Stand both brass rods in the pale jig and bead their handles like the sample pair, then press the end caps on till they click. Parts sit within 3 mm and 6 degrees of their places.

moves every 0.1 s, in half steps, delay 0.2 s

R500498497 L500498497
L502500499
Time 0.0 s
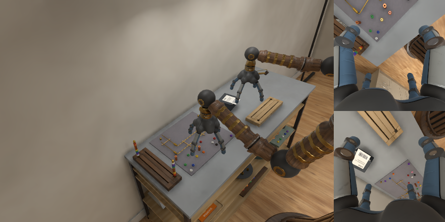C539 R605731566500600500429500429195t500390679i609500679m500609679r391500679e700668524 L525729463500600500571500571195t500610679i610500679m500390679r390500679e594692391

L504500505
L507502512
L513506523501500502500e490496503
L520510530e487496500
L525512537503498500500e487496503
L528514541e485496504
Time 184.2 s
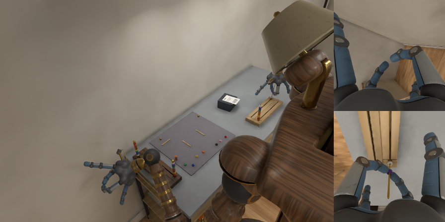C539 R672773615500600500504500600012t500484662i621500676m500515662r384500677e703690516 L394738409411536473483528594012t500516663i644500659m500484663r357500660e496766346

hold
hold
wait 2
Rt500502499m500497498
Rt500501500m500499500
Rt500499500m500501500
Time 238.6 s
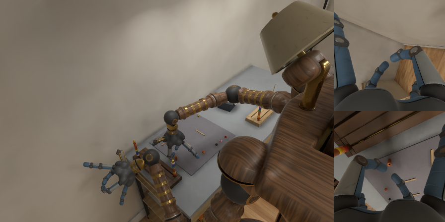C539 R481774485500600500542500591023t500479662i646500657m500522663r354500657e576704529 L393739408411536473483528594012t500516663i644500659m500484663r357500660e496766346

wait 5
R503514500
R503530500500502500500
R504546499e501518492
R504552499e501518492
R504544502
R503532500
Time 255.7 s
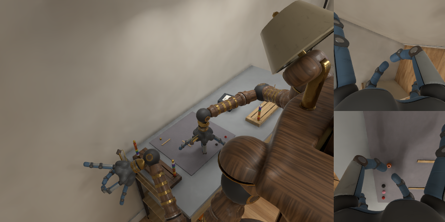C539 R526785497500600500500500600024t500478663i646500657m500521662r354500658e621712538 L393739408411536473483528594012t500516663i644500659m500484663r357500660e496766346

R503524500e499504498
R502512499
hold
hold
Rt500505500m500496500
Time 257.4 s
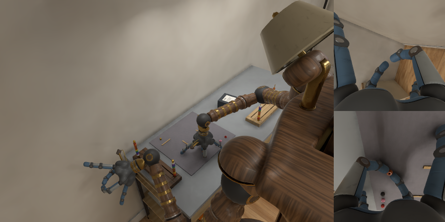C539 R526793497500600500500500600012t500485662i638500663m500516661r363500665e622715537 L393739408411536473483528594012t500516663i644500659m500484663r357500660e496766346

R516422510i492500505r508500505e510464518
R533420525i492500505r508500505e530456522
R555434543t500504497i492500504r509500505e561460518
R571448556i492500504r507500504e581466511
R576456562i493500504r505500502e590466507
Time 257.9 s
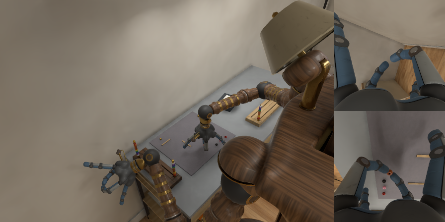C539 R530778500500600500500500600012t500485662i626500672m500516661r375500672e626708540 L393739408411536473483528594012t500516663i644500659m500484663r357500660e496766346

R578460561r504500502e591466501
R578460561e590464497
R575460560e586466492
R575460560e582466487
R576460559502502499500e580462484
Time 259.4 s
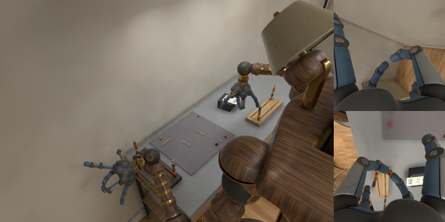C539 R593744551499600499501501600012t500485662i616500677m500516661r384500677e694681525 L394738409411536473483528594012t500516663i644500659m500484663r357500660e496766346

R580500564e531494472
R580498564502502499500e527492476
R582498562e524492478
R582498562e520492481
R580498564e517492483
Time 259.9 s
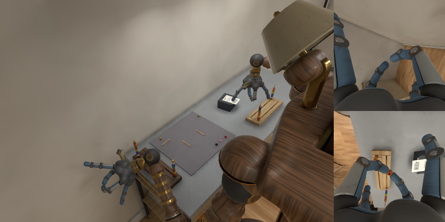C539 R616744569499600499502501600012t500485662i616500677m500516661r384500677e706678516 L394738409411536473483528594012t500516663i644500659m500484663r357500660e496765346

R580498564e513494487
R580498564e508492494
R579500562e505494496
R579500562e502496499
R582498562503502497500e497492505
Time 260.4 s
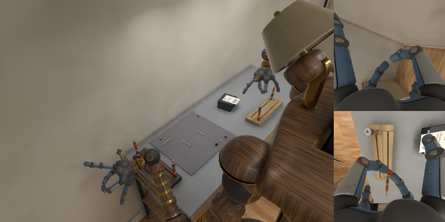C539 R639744588499600499502501600012t500485662i616500677m500516661r384500677e710676511 L394738409411536473483528594012t500516663i644500659m500484663r357500660e496766346

R582498562e493492508
R579498562e487492516
R574498559e484492518
R560498549e482496519
R543498534502502499500e486496514
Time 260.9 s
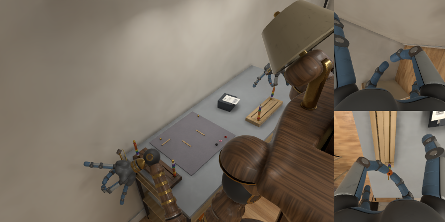C539 R662744606500600499503501600012t500485662i616500677m500516661r384500677e709674513 L394738409411536473483528594012t500516663i644500659m500484663r357500660e496766346

R525498518
hold
hold
hold
hold
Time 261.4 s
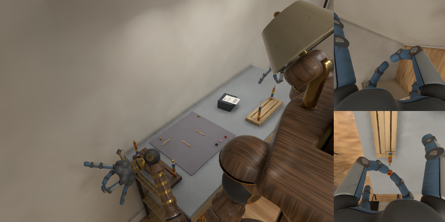C539 R673744614500600499504501600012t500485662i616500677m500516661r384500677e707673515 L394738409411536473483528594012t500516663i644500659m500484663r357500660e496766346

hold
hold
R497496497
hold
R499496496
hold
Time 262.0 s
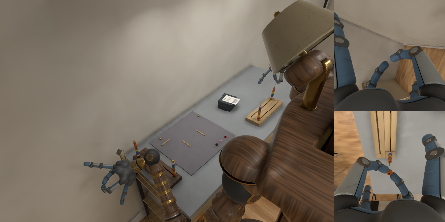C539 R672744614500600500504500600012t500485662i616500677m500516661r384500677e707673515 L394738409411536473483528594012t500516663i644500659m500484663r357500660e496766346

hold
R500514497
R500528497
R500532497
R500528497
R500530497
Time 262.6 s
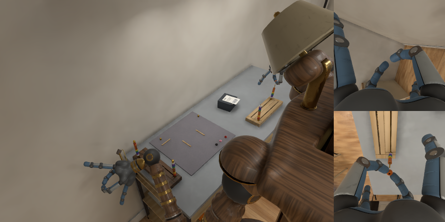C539 R672748614500600500504500600012t500485662i616500677m500516661r384500677e706675515 L394738409411536473483528594012t500516663i644500659m500484663r357500660e496766346

R500532497e494514502
R500532497
R500526497
R500516497
hold
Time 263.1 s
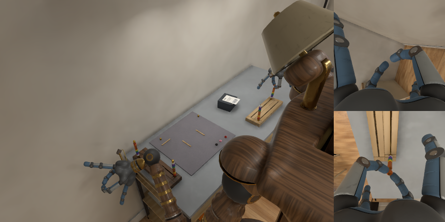C539 R672757614500600500504500600012t500485662i616500677m500516661r384500677e706680515 L394738409411536473483528594012t500516663i644500659m500484663r357500660e496766346

hold
Ri499500500m499494497r501500500
hold
hold
Rt500502498m500497498
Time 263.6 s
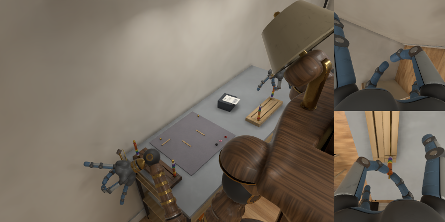C539 R672760614500600500504500600012t500485662i616500677m500516662r384500677e705681515 L394738409411536473483528594012t500516663i644500659m500484663r357500660e496766346

Rt500501500i501500500m501500500r499500500
Rt500499500m500501500
Rt500498500m500502499
Rt500497499m500502499
Rt500497499m500503499
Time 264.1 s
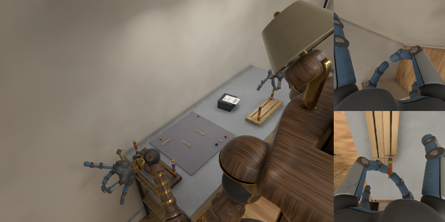C539 R672760614500600500504500600014t500484662i616500677m500518663r384500677e705681515 L394738409411536473483528594012t500516663i644500659m500484663r357500660e496766346

Rt500497500i503500498m500502500r497500498
Rt500497501i516500491m500502501r484500491
R499486496i519500489r483500490
R499468496i520500488r483500490
R498444494i515500489m500501501r485500489
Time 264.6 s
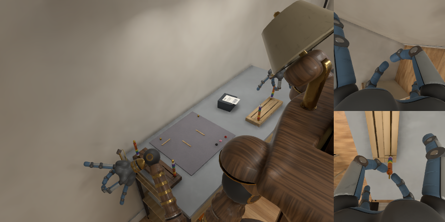C539 R672760614500600500504500600021t500480662i620500675m500520662r380500675e705681515 L394738409411536473483528594012t500516663i644500659m500484663r357500660e496766346

R491422489i510500492r488500491e506460501
R473422476i505500495r492500493e509458498
R448446452500498500500r495500496e514476489
R430472439i505500496e513494487
R422486432i503500497r496500496e508504491
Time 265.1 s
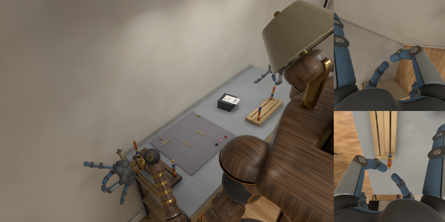C539 R670744612500600500504500600023t500479662i641500662m500521663r355500659e708673514 L394738409411536473483528594012t500516663i644500659m500484663r357500660e496766346

R420494431r498500498e505508493
R419496429i505500496r498500498e503510495
R419496429i505500496r497500497e497508503
R419496429498498501500i508500493e495510504
R419496429i504500496e489506512
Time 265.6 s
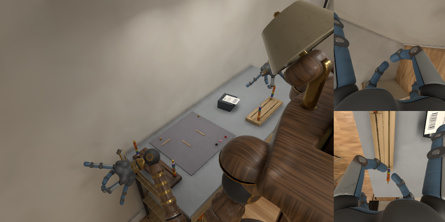C539 R649740594501600501503499600023t500479662i640500663m500521663r356500660e711673510 L394738409411536473483528594012t500516663i644500659m500484663r357500660e496766346

R419496429e486508514
R420498431e483510517
R420498431e479504522
R419498429498498501500e473508527
R419496429e471510528
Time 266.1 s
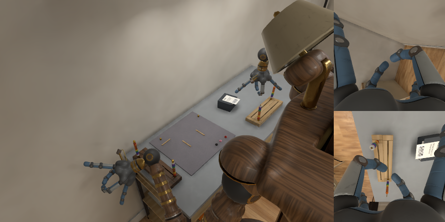C539 R626739576501600501502499600023t500479662i646500658m500521663r356500660e709674512 L393738409411536473483528594012t500516663i644500659m500484663r357500660e496765346

R419498432e467506532
R420504431e459512536
R423514431498498501500e457518535
R426528434e455526534
R430542439e451534532
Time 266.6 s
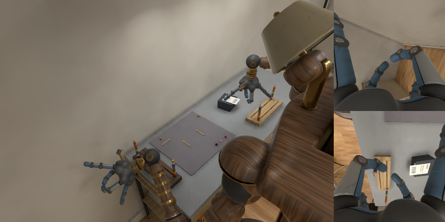C539 R604740557501600501502499600023t500479662i646500657m500521663r356500660e701676521 L393738409411536473483528594012t500516663i644500659m500484663r357500660e496766346

R436556444e449540529
R443568449e454548522
R447574453e453552518
R451576455e454554514
R451578455e455554511
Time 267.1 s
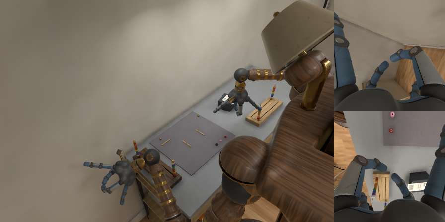C539 R585754542501600500501500600023t500479662i646500657m500521663r356500660e688686529 L393739409411536473483528594012t500516663i644500659m500484663r357500660e496766346

R452576457500498503500e452552508
R454572460
R462560466
R474542475
R486522483
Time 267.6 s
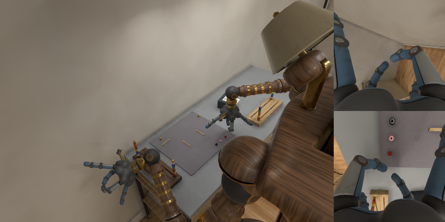C539 R571776530500600500500500600023t500479662i646500657m500521663r356500660e675700532 L393738409411536473483528594012t500516663i644500659m500484663r357500660e496766346

R495508491
hold
hold
hold
hold
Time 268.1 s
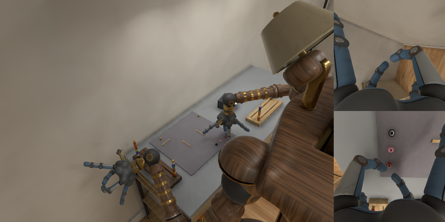C539 R567782527500600500500500600023t500479662i646500657m500521663r356500660e671705531 L393738409411536473483528594012t500516663i644500659m500484663r357500660e496766346

hold
R502498499
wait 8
R502510499
R502524499
R502536499
R500540497502500499500e490514498
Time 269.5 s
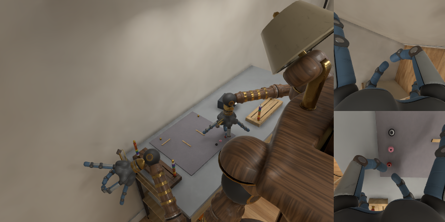C539 R567783527500600500500500600023t500479662i646500657m500521663r356500660e672705531 L393738409411536473483528594012t500516663i644500659m500484663r357500660e496766346

R500534497e490510500
R499524498
R500512497
hold
hold
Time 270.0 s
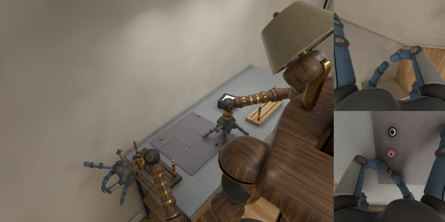C539 R567793527500600500500500600023t500479662i646500657m500521663r356500660e670709530 L393739409411536473483528594012t500516663i644500659m500484663r357500660e496766346

Rt500504500m500495500r498500498
hold
Rt500504500
Rt500504500m500495500
Rt500499500m499500500
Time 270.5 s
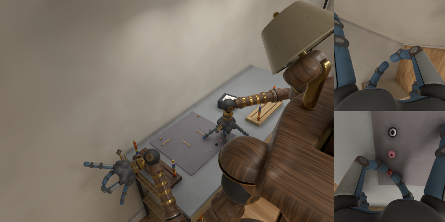C539 R567793527500600501500499600016t500482662i646500657m500518663r357500660e671709530 L393739409411536473483528594012t500516663i644500659m500484663r357500660e496766346

Rt500501499i498500502m500497498r498500498
Rt500503497i494500505m500495495r501500501
Rt500505497i492500506m500493495r505500504
Ri492500506r508500506
Ri492500506r509500506
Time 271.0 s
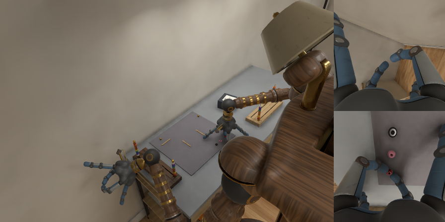C539 R567793527500600501500499600013t500483662i643500660m500516662r359500662e671709530 L393739409411536473483528594012t500516663i644500659m500484663r357500660e496766346

R502488499i492500506r508500506
R502468499i492500505r508500505
R503442500i492500505r508500505
R505416503i492500505r504500503e504458517
R516404510i492500505r505500503e513448516
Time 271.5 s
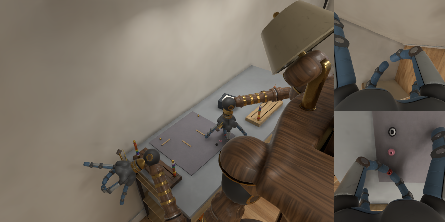C539 R568788527500600501500499600012t500484662i631500668m500515661r371500671e671708530 L393738409411536473483528594012t500516663i644500659m500484663r357500660e496766346

R530404522t500504497i492500504m500494497r503500502e528444509
R543410534i491500504r498500499e541444500
R555418546i493500504e548446492
R562424550e553450486
R563428552e552454481
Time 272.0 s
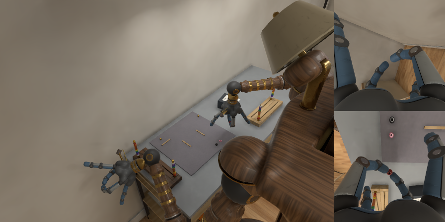C539 R575763534500600501500499600012t500484662i619500675m500515662r378500675e678694532 L393739409411536473483528594012t500516663i644500659m500484663r357500660e496766346

R567434554499502498500e548454479
R569442557e548456477
R574454559e549466471
R577468563e544476469
R581482565e543482468
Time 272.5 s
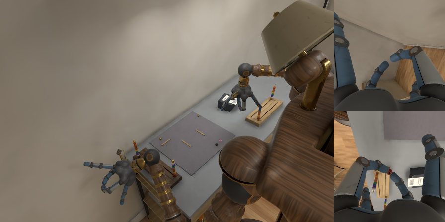C539 R594745549500600500501500600012t500484662i616500677m500515662r373500672e694681525 L394738409411536473483528594012t500516663i644500659m500484663r357500660e496766346

R583492567502502499500e539486468
R581496568e530490473
R583498567e527490476
R583500567e522492480
R581500565e514494486
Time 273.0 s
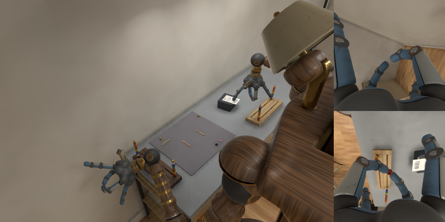C539 R617742568500600500501500600012t500484662i616500677m500515662r373500672e706677516 L394738409411536473483528594012t500516663i644500659m500484663r357500660e496766346

R581498565502502499500e510494490
R583500567e508498491
R583500567e502496499
R583500567e500496500
R580500567e495492507
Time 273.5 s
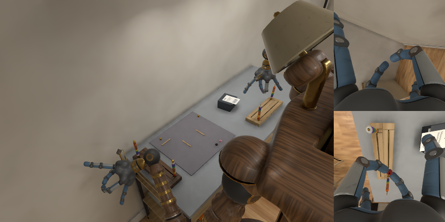C539 R640743588500600499502501600012t500484662i616500677m500515662r373500672e711675511 L394738409411536473483528594012t500516663i644500659m500484663r357500660e496766346

R580502567502502499500e490490513
R579500565e487492516
R576500562e482498519
R564500551e484498515
R545500536e486496514
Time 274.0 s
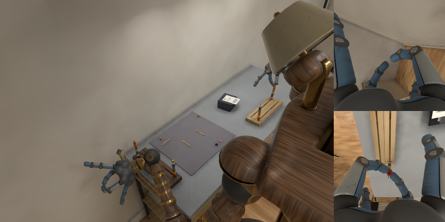C539 R663743607499600499503501600012t500484662i616500677m500515662r373500672e709673512 L394738409411536473483528594012t500516663i644500659m500484663r357500660e495766346

R525498521
R508498507
hold
hold
hold
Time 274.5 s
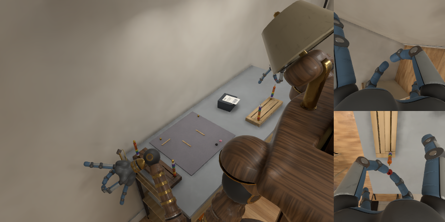C539 R672744614500600499503501600012t500484662i616500677m500515662r373500672e707673516 L393738409411536473483528594012t500516663i644500659m500484663r357500660e496766346

hold
hold
hold
R499496496
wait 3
R500510497
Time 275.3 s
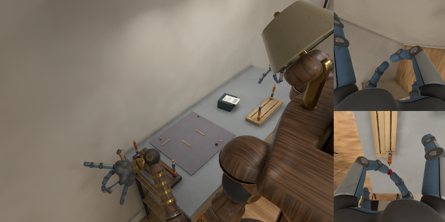C539 R672744614500600500503500600012t500484662i616500677m500515662r373500672e707673515 L394738409411536473483528594012t500516663i644500659m500484663r357500660e496766346

R500524497
R502530499
R502530499
R500526497
R500520497
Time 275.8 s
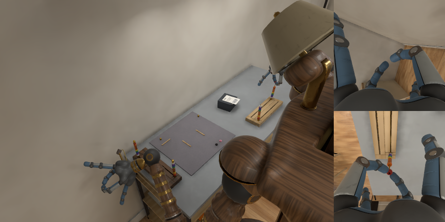C539 R673750615500600500503500600012t500484662i616500677m500515662r373500672e706675515 L394738409411536473483528594012t500516663i644500659m500484663r357500660e496766346

R500520497
R500520497e496510501
R500512497e495504504
Re497498503
hold
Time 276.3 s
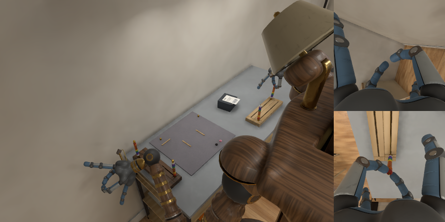C539 R673756615500600500503500600012t500484662i616500677m500515662r373500672e706679515 L394738409411536473483528594012t500516663i644500659m500484663r357500660e496766346

hold
hold
Rt500504498i499500500
Rt500493506m500505505r501500500
Rt500469519i497500501m500526516r503500502
Rt500428520i496500501m500573521r508500503
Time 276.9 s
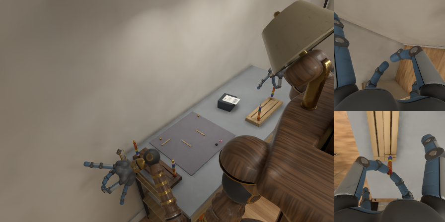C539 R673757615500600500503500600012t500484662i615500677m500515662r373500672e706679515 L394738409411536473483528594012t500516663i644500659m500484663r357500660e496766346

Rt500422511i495500501m500577514r512500503
Rt500443499m500559502r510500503
Rt500471495m500534494r507500502
Rt500488497m500519495
hold
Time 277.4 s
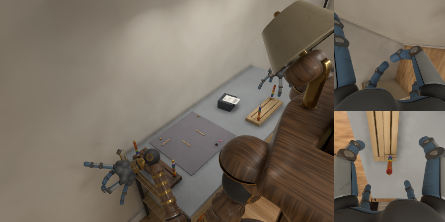C539 R673756615500600500503500600178t500398681i610500679m500595683r388500678e706679515 L394738409411536473483528594012t500516663i644500659m500484663r357500660e496766346

R500494497t500505499i496500500m500500499r504500500
R500478497t500511500i491500501m500491500r509500500
R497456497t500513500i487500500m500488500r511500500
R495430497t500509500i488500500m500489500r511500500
R485418494501496502500t500506500i489500500m500490500r511500500e499460508
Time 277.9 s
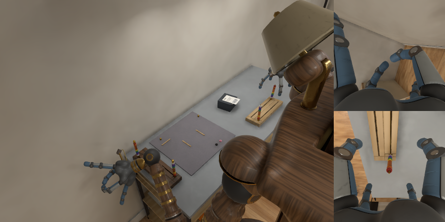C539 R673754615500600500503500600184t500399679i603500679m500602679r396500679e706678515 L394738409411536473483528594012t500516663i644500659m500484663r357500660e496766346

R453440487500486500500t500504500i489500500m500489500r511500500e493468511
R422474481500478500500t500504500i489500500m500489500r511500500e484486518
R404502480500472500500t500506500i489500500m500489500r511500500
R401518480500470500500t500507500i489500500m500489500r511500500
R401524477500470500500t500508500i488500500m500489500r511500500
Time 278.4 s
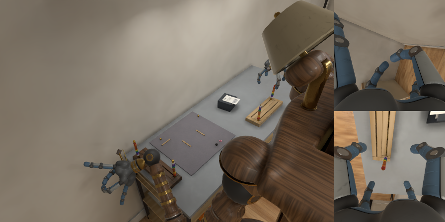C539 R660740612500600501491499600157t500409679i585500679m500585679r413500679e706671517 L394738408411536473483528594012t500516663i644500659m500484663r357500660e496766346

R403524476500472500500t500508500i488500500m500489500r511500500e467516526
R403524476498472501500t500509500i488500500m500489500r511500500e463510530
R401522477498470501500t500509500i488500500m500488500r512500500e458514531
R401522477500470500500t500509500i488500500m500488500r512500500e457518530
R401522477500470500500t500509500i488500500m500488500r512500500e453516531
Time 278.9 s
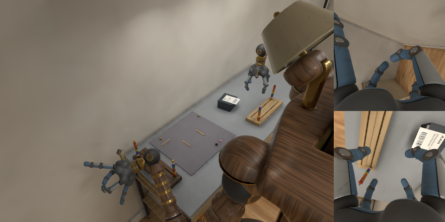C539 R633747607500600500463500593128t500422679i568500679m500569679r430500679e698674523 L394738409411536473483528594012t500516663i644500659m500484663r357500660e496766346

R403522479501472502500t500511500i488500500m500487500r512500500e450512533
R403522479501472502500t500512500i487500500m500487500r513500500e447512533
R403522479500470500500t500512500i487500500m500487500r513500500e441516532
R403522479498470501500t500513500i487500500m500487500r513500500e440514531
R403524476498472501500t500513500i487500500m500487500r513500500e434516530
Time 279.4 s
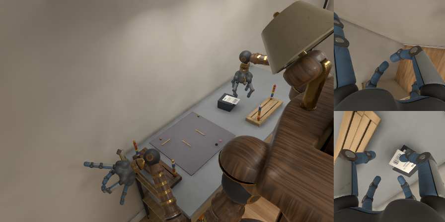C539 R605754602501600501438500579093t500438679i550500679m500551679r448500679e685678532 L394738409411536473483528594012t500516663i644500659m500484663r357500660e496766346

R403522476500472500500t500513499i487500499m500486499r513500499e435514527
R401522477501470502500t500513499i487500499m500486499r513500499e432510527
R401522477501470502500t500513500i487500500m500487500r513500500
R403522479501472502500t500512500i489500500m500489500r512500500
R404522477500472500500t500512500i495500500m500494500r505500500
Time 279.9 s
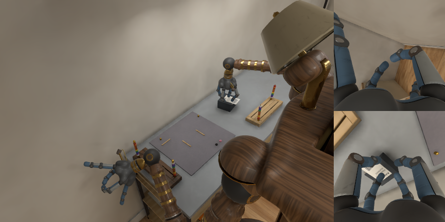C539 R577761596500600500418500558053t500459679i531500679m500531679r467500679e668681540 L394739409411536473483528594012t500516663i644500659m500484663r357500660e496766346

R404522477500470500500t500512500i496500500m500496500r506500500e417510518
R403522479501470502500t500501500i497500499m500496499r503500499e413508517
R403522479503472500500t500502498i492500497m500492497r510500497e414512511
R403522476501472502500t500504500i499500500m500499500r502500500e411512508
R407522478501472502500t500504499i498500499m500498499r502500499
